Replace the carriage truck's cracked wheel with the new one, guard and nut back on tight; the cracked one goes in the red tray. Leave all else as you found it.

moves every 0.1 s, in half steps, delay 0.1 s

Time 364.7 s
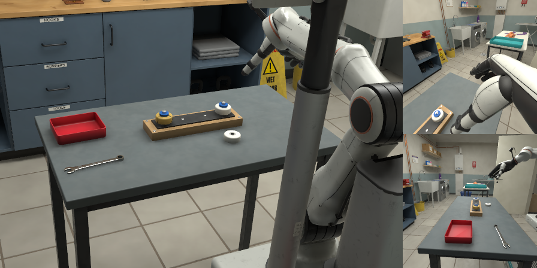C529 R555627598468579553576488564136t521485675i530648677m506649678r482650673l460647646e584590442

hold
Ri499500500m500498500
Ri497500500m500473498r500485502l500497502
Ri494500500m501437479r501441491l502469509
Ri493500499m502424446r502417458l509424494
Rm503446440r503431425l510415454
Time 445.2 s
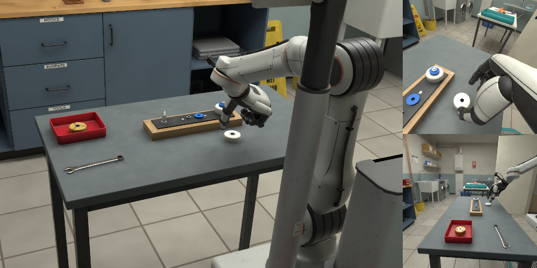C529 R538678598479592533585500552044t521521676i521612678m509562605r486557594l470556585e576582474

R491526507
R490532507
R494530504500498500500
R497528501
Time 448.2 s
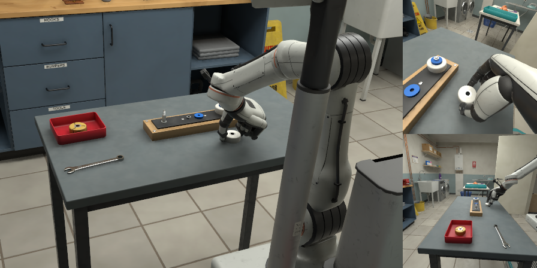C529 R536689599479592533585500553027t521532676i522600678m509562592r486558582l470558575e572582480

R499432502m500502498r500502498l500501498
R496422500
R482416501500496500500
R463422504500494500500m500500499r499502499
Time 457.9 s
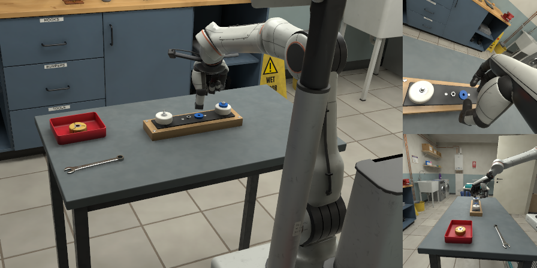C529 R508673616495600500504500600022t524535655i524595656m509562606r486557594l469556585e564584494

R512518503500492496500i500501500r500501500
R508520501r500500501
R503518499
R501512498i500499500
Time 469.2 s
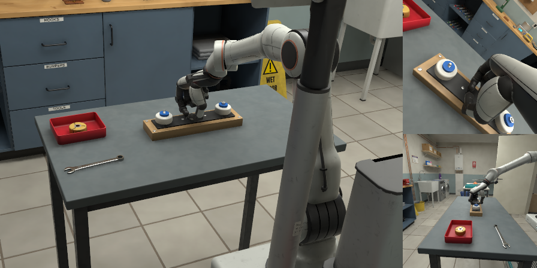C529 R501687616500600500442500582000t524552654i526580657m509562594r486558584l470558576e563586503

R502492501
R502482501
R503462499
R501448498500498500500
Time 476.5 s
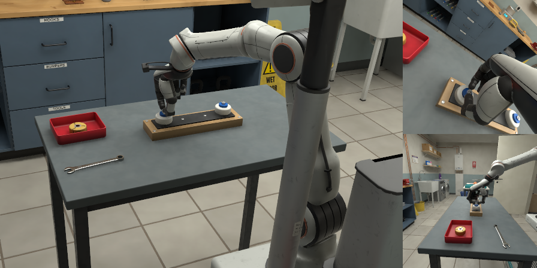C529 R482678607501600499462501593003t525548654i525585657m509562603r486557592l470555582e557586498

R502496501501456503500l500501502
R501496503500456504500
R502498501498454504500
R502498501499452502500
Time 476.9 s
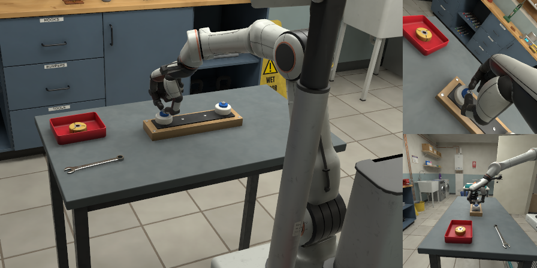C529 R481678607501600500433501575003t525548654i525585657m509561605r486557593l469556585e559586500

R499496502499450502500
R500496500498448504500
R500496500498442504500
R500496500499434502500
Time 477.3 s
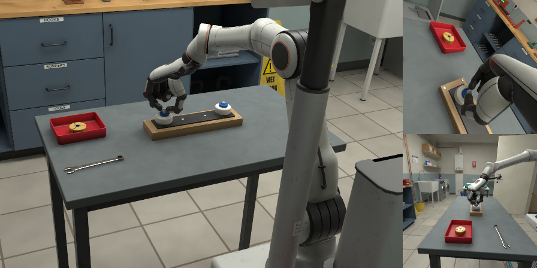C529 R481678607501600500410501543003t525548654i525585657m509561605r486557593l469556585e559588506

R498498499497428501500t499503500i500497500
R498498499496422500500t499505500i500495500
R498498499496422500500
R500498500497448503500t501499500i501495500
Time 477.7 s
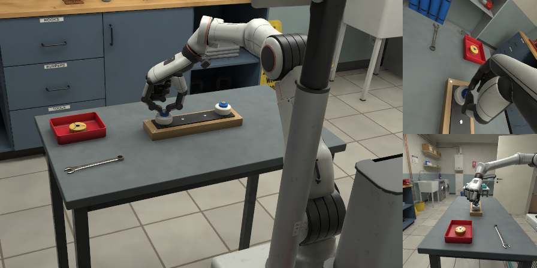C529 R481677607501600501401501489000t524552655i526582657m509561605r486557593l469556585e555595520

R501500498497480503500t501500499i501498498l501500499
Rt501502498i501497497m500500497r500500497l501500497
R503500499498500499500t500503499m500500495r500500496l501500496
Ri500497499r500500496
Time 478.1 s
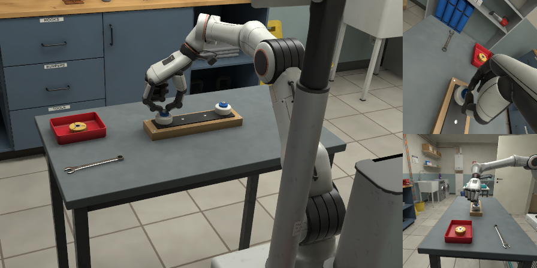C529 R480678607500600500404500473000t525552654i526580656m509562603r486557592l470556583e552601527

R503498499498504499500m500500495r500500496l500500496
R503498499500532500500m500500496r500501496
R504500500500566500500m500500496l500501497
R505498498502580501500t500503499m500501498r499502498
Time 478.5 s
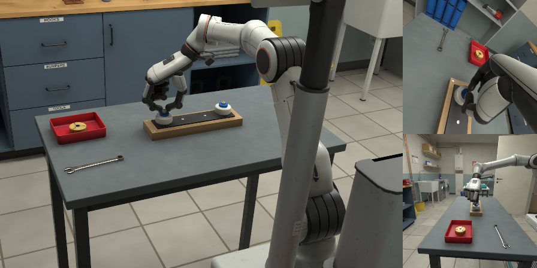C529 R480677607500600499401500489000t525552654i526580656m509562597r486557586l470556578e553599525

R505500498502578501500m500501498r499502498
R505500498504572502500
R505498498504564500500i501496499m500500499r500501498l500501498
R503500497503558499500t501504499i501495498m500500498r500501498
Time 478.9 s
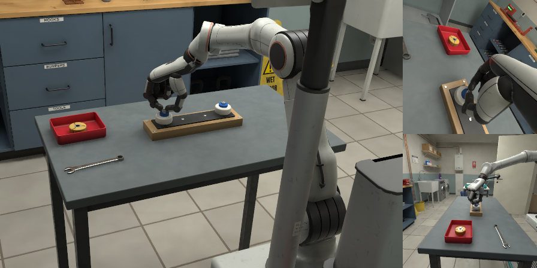C529 R481678607500600498410500544000t524552654i526580656m509563595r486559585l469557577e558590510

R503500497503554499500m500501497r500501497l501501498
R503500497503548499500t501505498i501494497m500501497l501501498
R503500497503546499500m500501497r500501497l500501498
R503500497503546499500l500501498
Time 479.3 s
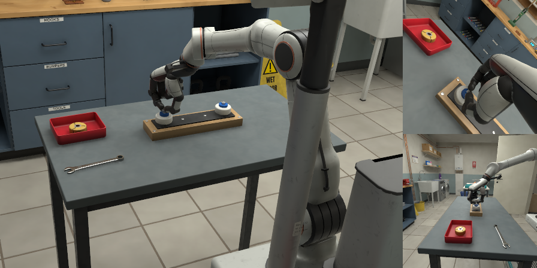C529 R481678607500600498435501576000t525552654i526580656m509564592r486560582l469559574e559587502

R502500496503544499500
R502500496503544499500
R502500495501548498500
R502500496501552498500
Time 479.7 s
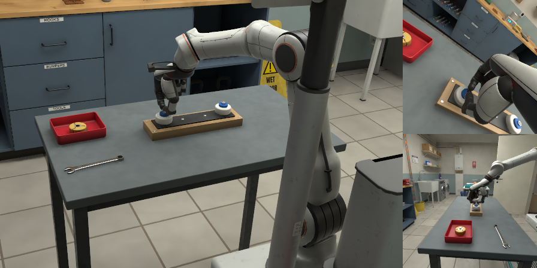C529 R482678607499600499464500593000t525552654i526580656m509564590r486561580l469560573e559586498

R502500496501558498500
R502500496501568498500
R502500496502576496500
R502500496500582496500
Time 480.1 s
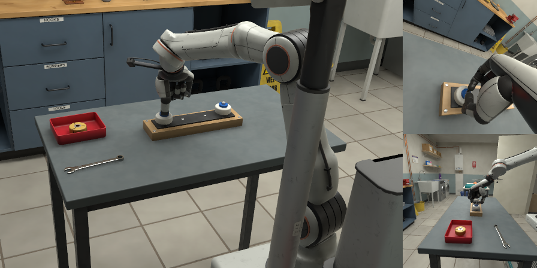C529 R482678607498600500512501599000t525552654i526580656m509564590r486561580l469560573e554587499

R502500496499586497500
R500500496499588497500
R500500496499586497500
R499500497499580497500
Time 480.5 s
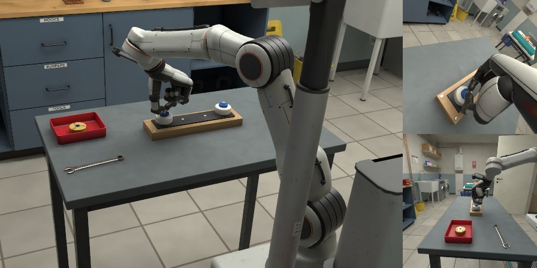C529 R482678606499600501569501572000t525552654i526579656m509564590r486561580l469560573e541594507

R501500498499574497500t500506497i500496498m500500499r499501499
R501500498498566499500t500504498i500497499
R501500498498538499500t500501500i500499500m499500500r500500499
R503500499498504499500t500499500i500501500m500500501r501499500
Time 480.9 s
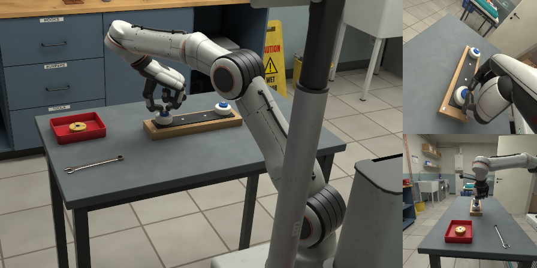C529 R481678605499600501596500529000t524552654i526580656m509564589r485561579l469560573e528607519

R504500500498466499500t501498500i500502500
R504500502498438499500t501497500i500503500
R504498500499424502500
R503496499499420502500t500498500
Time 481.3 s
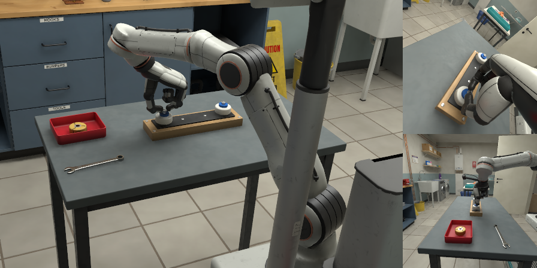C529 R482678606501600500583500556002t525549654i526582656m509564590r486560580l469560573e531603515

R504494500501416503500
R502496501501412503500i500501500m500500501r499500501l500500501
R503496499503412503500t500501500i500502500m500498507r499500505l500499502
R503496499503418503500m500499508r500498505l501497507
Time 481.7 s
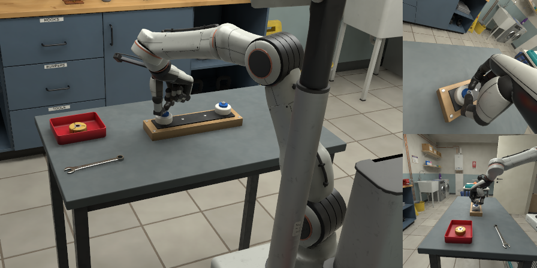C529 R482678606501600499533501595004t525548654i526583657m509564591r486560580l469559573e545591504

R503494499500424504500m499500509r500498509l501498504
R504494502500432504500t499500500i499500500m499500508l501498507
R504494502502440505500m500498505r500499506l501499506
R502496501502448505500m500500503r500500503l501499505
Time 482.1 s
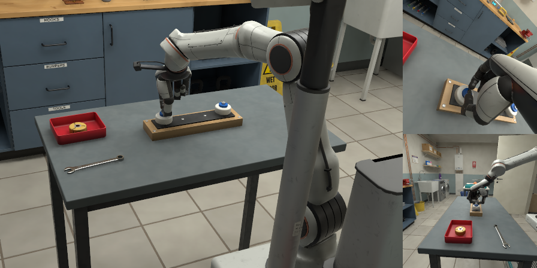C529 R482678607502600499478501597003t525549654i525585657m509562603r486558590l469556581e556587499

R502496501501454503500m500500502r500500503
R504496502499456502500r500500502l500500501
R501496503498454504500
R501498503500454504500
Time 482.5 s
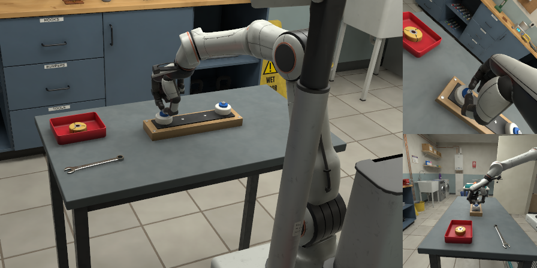C529 R482678607502600500444501583003t524549654i525585657m509561605r486557594l470556584e559586499

R502498501500454504500
R502496501499452502500
R500496500499450502500
R498498499498448504500
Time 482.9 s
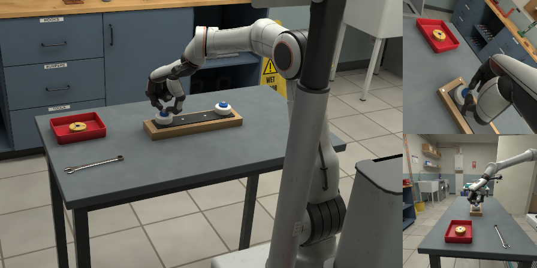C529 R481678607501600500418501558003t524549654i525585657m509561605r486557594l469556584e559587503

R498496499497440503500
R500496500497432501500
R500498500497424501500t500505500i501495500
R498498499497418501500
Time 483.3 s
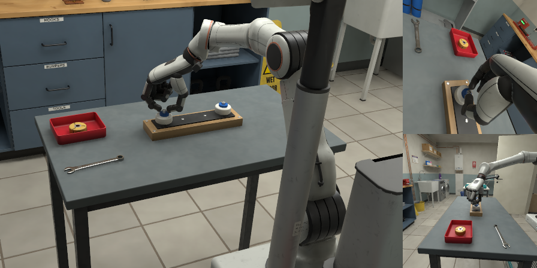C529 R481678607501600501402501521003t524549654i525585657m509561605r486557594l469556584e557592513

R498498499497430503500i500495500
R500498500495462502500t500499500i500499499
R501500498496488500500t500501499i500497498m500500499r500500498l501500498
Rt501502499m500500496r500500496l501500496
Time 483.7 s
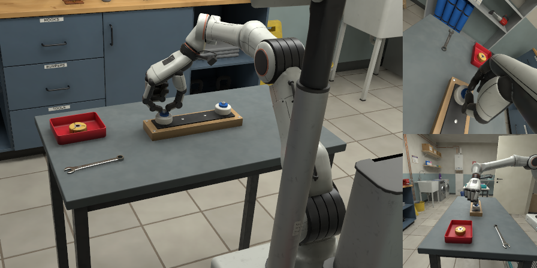C529 R480678607500600500404500473000t524552655i526581657m509561605r486557594l469556584e552600526

Rt501503499i501497499m500500495r500500496
Rm500500495r500500496l500500496
R503498499500502500500m500500496r500501496l500501497
R503500499500530500500i500497499m500501496
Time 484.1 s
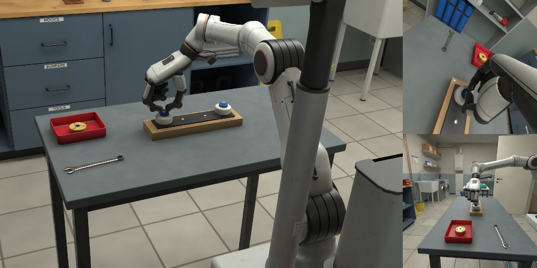C529 R480678607500600500404500473000t524552654i526580656m509562599r486557588l470556580e552601527

R505500498500564500500t500503499r499501497l500501498
R505500498502578501500
R505500498502578501500
R505500498502572501500
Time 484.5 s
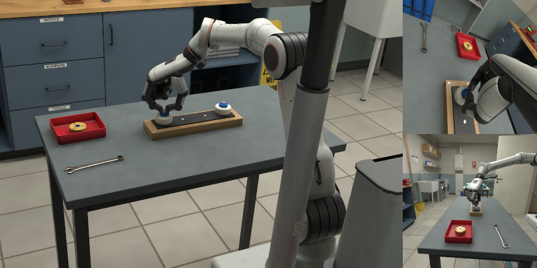C529 R481678607500600498402501519000t524552654i526580657m509562596r486558585l469557577e556594517

R503500497504564500500
R503500497504558500500
R503500497503554499500
R503500497503548499500
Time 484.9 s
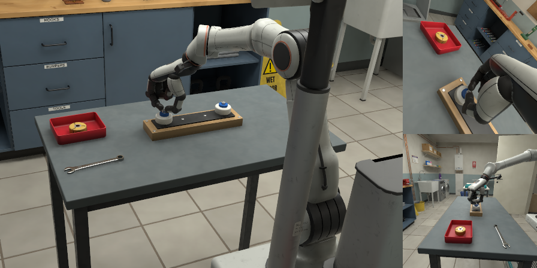C529 R481678607499600498422501562000t524552654i526580657m509562596r486558585l469557577e559588505

R503500497503546499500
R503500497503546499500
R503500497503544499500
R502500496503544499500
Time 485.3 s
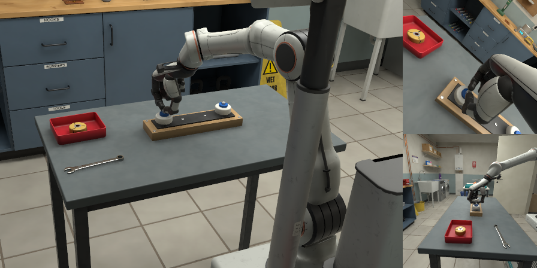C529 R482678607499600499448501585000t524552654i526580657m509562596r486558585l469557577e559586499

R502500496501548498500
R502500496501550498500
R502500496502558496500
R502500496502568496500
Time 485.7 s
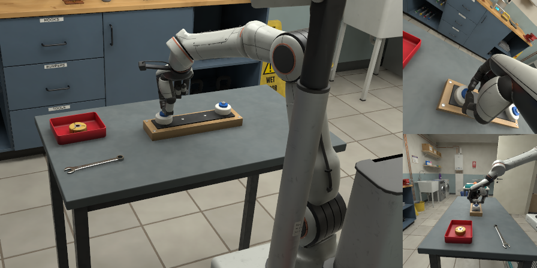C529 R482678607499600499482500598000t524552654i526581657m509562596r486558585l469557577e557586498

R502500496501576498500
R502500496501582498500
R502500496499586497500
R502500496499586497500
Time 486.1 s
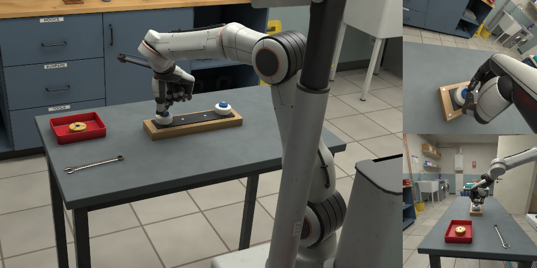C529 R482678606498600500533500594000t524552654i526580657m509562596r486558585l469557577e549589502

R501500498499586497500t501505498i501495498m500500498r500501498l501501499
R499500497499582497500t501506497m500501497r500501497l501501498
R501500498499576497500t501507497i501495498m500501496r500501497l501501497
R501500498497566497500t501505498i501496498m500500498l500500498
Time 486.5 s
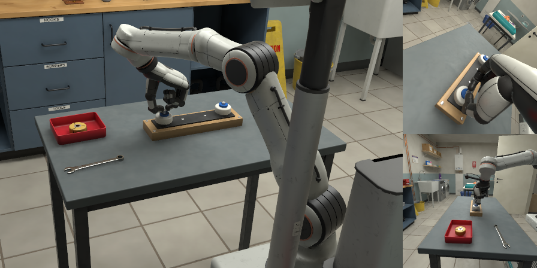C529 R482678605499600501587500550000t524552655i526580657m509563593r486559583l469558575e534600513

R500500500496542498500t500502499i500499499m500499501r500500501l500500501
R502502501498508499500t500499500i500501500m500499502
R504500502498470499500t500498500i500501500m500500502
R504500500500440500500t501497500i500502500
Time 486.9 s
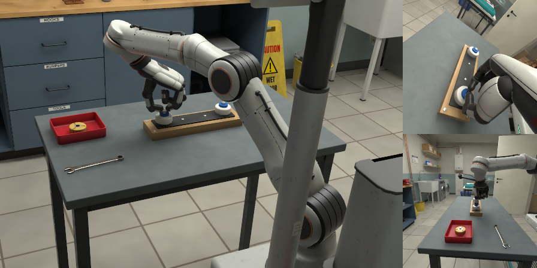C529 R481678605500600500595500531000t524551654i526580657m509562593r486559583l469558576e527609520

R504498500499426502500t500497500i499503500
R504496500499418502500
R504496502501416503500
R503496499503414503500i500501500m500500502r500499502l500499502
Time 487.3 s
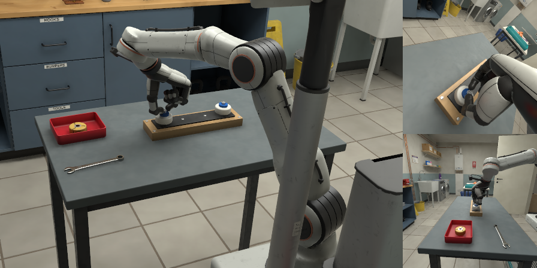C529 R482678606501600499563500578003t524548654i525583657m509563594r486559584l469558576e538597510

R503496499503412503500
R503494499500418504500t500501500m500500503r500499503l500500502
R504494502500422504500m500498505r500500503l501498504
R504494502503430503500m500498505r500500503
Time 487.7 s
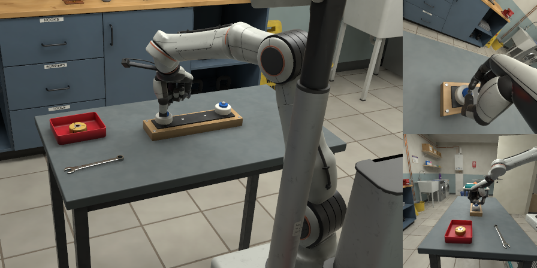C529 R482678606501600498504502600003t524548654i525584657m509562597r486558586l469558578e551588501

R502494501502440505500m500499505r500500503l501498504
R502494501500446504500r500500503
R503496503501452503500m500501503r500500503l501500503
R503496503501456503500m500501503r500500503
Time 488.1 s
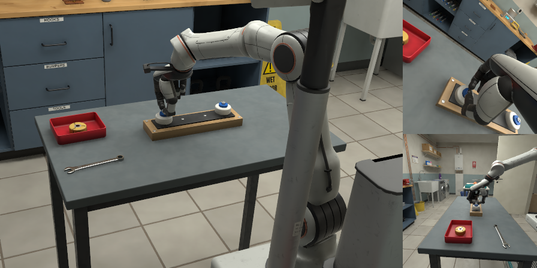C529 R482678607501600499464501593002t524549654i525584657m509561602r486558590l470555582e558586498

R502496501500456504500
R502496501498454504500
R502498501498454504500
R499498502498452504500
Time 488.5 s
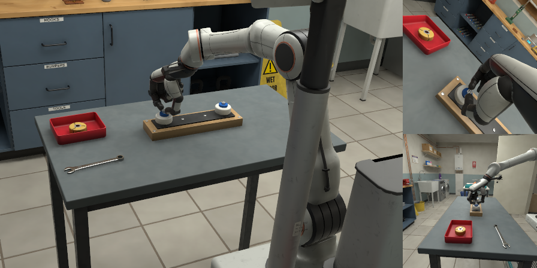C529 R481678607501600500431501572002t524549654i525584657m509561605r486558593l470555584e559586501

R499496502499450502500
R500496500499446502500
R500496500498440504500
R500496500498432504500r500499501
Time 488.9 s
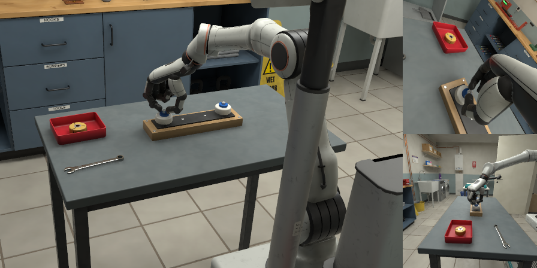C529 R481678607501600500408501540002t524549654i525584657m509561605r486558593l470555584e558589507

R498498499497426501500t500505500i500495500
R498498499497420501500
R500498500496428500500i500495500
R500498500496458500500t500500499i500499499
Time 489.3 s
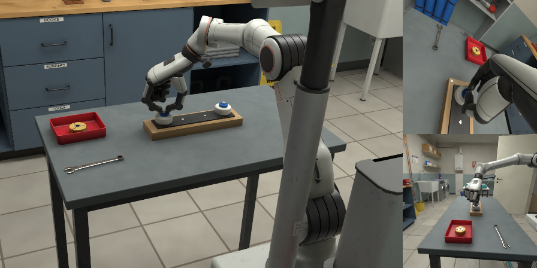C529 R481678607500600502401501485000t524552655i526581657m509561605r486557594l470555584e554596521

Rt501501498i501496497m499500498r500501498l500500499
R501500498497498501500t501502498m500500496r500500496l500500497
Rt501503499m500500495r500500496l501500496
R503498499m500500495r500500496l501501496
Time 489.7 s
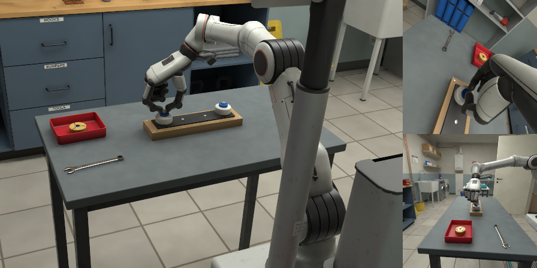C529 R480678607500600500404500473000t525551654i526580656m509562602r486557591l470555582e552601527

R503498499500512500500i500497499m500500496r500501496l501501497
R504500500500544500500m500500496l500501497
R504500500500572500500t500503499m500501497r499501497l500501497
R505500498502578501500
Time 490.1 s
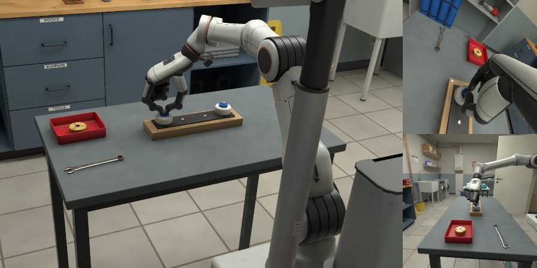C529 R480678607500600499400500494000t525552654i526580656m509562596r486558587l470557578e554598523

R505500498504576502500m500501498r499501497l500501498
R505500498504568502500
R505500498503562499500t500504499i501496498m500500498r500502498l500501498
R503500497503556499500i501495498m500500497r500502498
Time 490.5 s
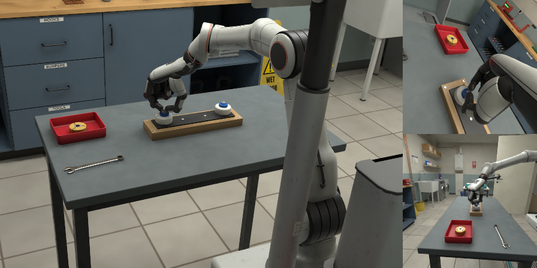C529 R481678607500600498412500548000t525552654i526580656m509563594r486558584l469558576e558589509

R503500497503550499500
R503500497503548499500t501505499m500501497r500501497l500501498
R503500497503546499500
R502500496503544499500
